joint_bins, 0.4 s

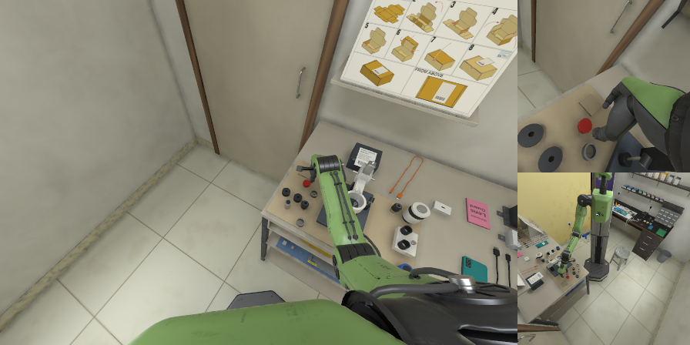R joints 17 12 77 -59 19, 587 -280 92, 0 -1 -100, 95 -32 1, 29, tips 15 16 124, 15 77 125, 6 43 74, -10 40 66. Torso joints 897. Base. Camera 122 -7 801, 57 -6 -82, -11 -99 0

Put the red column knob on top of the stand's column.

126 123 113 145 121 80 128 128 128 128 128 128 128 128 128 128 128 128 128 128 128 128
